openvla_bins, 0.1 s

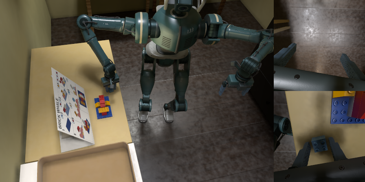R -178 -14 1579, -5 60 80, -90 32 -29, 46. L 488 9 1185, -4 59 81, 100 1 5, 110. Base. Camera 1292, 4 -59 -81

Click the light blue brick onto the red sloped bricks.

128 128 128 128 128 128 14 128 128 128 128 128 128 255 128 128 128
